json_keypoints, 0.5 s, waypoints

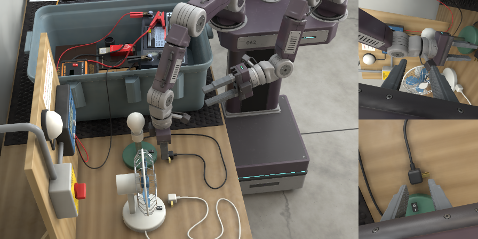R 427 -464 657, 0 1 -100, 100 0 0, 40. L 404 -311 882, 23 -95 -19, 5 20 -98, 46. Camera 1589 -517 2036, -69 6 -72, 11 99 -2
{"right": {"points": [427.3, -464.5, 777.5, 397.3, -463.8, 657.5, 457.2, -463.6, 657.5]}, "left": {"points": [376.0, -196.0, 904.0, 405.5, -303.9, 849.6, 402.1, -317.2, 914.0]}}

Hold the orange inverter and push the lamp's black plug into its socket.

{"right": {"points": [426.9, -465.1, 749.2, 397.2, -464.7, 629.2, 457.1, -464.6, 629.3]}, "left": {"points": [376.0, -195.7, 904.0, 405.5, -303.7, 849.7, 402.1, -317.0, 914.1]}}
